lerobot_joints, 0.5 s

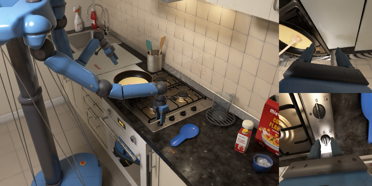R joints -2 42 50 0 -91 155, 668 -193 45, 0 0 -100, 45 -89 0, 34. L joints 38 -2 134 20 -107 -30, 416 386 167, 49 -2 -87, 4 100 0, 70. Torso joints 789. Base. Camera 458 -1449 1066, 6 84 -55, 100 -8 -2
{"right_j1.pos": -2.2, "right_j2.pos": 41.7, "right_j3.pos": 49.8, "right_j4.pos": 0.0, "right_j5.pos": -91.4, "right_j6.pos": 155.4, "right_grip.pos": 36, "left_j1.pos": 37.9, "left_j2.pos": -2.3, "left_j3.pos": 133.9, "left_j4.pos": 19.5, "left_j5.pos": -107.0, "left_j6.pos": -30.4, "left_grip.pos": 74, "t1.pos": 788.8, "forward.pos": 0.0, "left.pos": 0.0, "turn_left.pos": 0.0}

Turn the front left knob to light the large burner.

{"right_j1.pos": -3.9, "right_j2.pos": 32.4, "right_j3.pos": 78.8, "right_j4.pos": 4.8, "right_j5.pos": -107.0, "right_j6.pos": 151.0, "right_grip.pos": 59, "left_j1.pos": 38.0, "left_j2.pos": -2.4, "left_j3.pos": 133.9, "left_j4.pos": 19.6, "left_j5.pos": -107.0, "left_j6.pos": -30.5, "left_grip.pos": 74, "t1.pos": 788.8, "forward.pos": -0.1, "left.pos": 0.0, "turn_left.pos": 0.0}
